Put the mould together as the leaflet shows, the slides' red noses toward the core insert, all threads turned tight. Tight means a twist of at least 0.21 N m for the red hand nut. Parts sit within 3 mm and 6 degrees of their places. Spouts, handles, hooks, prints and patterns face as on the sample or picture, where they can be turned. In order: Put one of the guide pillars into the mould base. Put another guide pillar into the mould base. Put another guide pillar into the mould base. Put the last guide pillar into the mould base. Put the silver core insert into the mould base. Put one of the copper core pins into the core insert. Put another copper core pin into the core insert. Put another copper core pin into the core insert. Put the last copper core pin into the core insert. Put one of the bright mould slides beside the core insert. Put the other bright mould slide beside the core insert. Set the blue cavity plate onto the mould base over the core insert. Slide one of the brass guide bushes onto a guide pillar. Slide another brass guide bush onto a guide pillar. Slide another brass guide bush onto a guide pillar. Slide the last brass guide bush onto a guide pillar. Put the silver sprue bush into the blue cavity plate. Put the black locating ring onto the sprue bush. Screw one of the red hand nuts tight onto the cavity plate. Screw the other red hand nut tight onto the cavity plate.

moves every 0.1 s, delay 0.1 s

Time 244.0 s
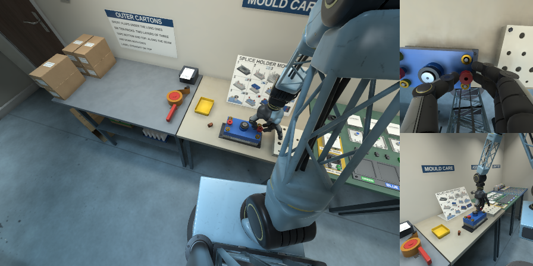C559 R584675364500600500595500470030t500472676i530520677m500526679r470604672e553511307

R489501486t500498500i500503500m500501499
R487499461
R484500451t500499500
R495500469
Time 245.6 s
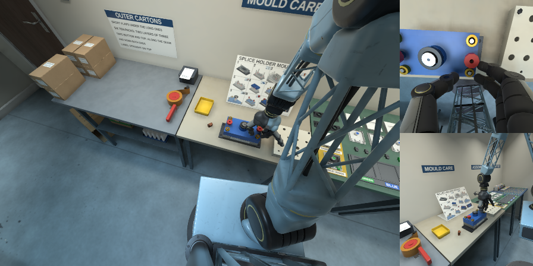C559 R580675352500600501595500470032t500471676i530528679m500526678r470622659e554508299

R526500544i500499500r500501499
R510500542
R494500529r500501499
R483500502t500504499r500501499
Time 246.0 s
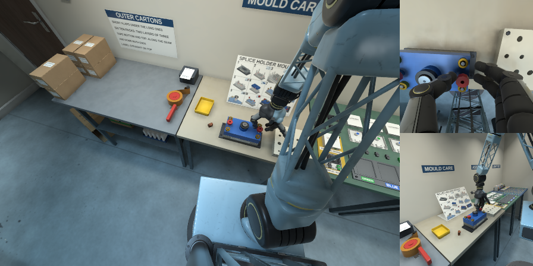C559 R587676366500600499595500470034t500469676i530527678m500526678r470623658e554512309

R479499476r500501499
R484499460t500501500r500501499
R484500453
R495500469m500493498
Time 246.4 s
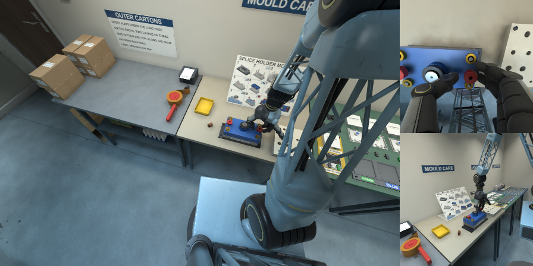C559 R580676357500600500595500470035t500471676i530531679m500530679r470624657e552508300

R515501495i500493498m500498499
R528501525i500495499
R526500544i500499499
R510500542
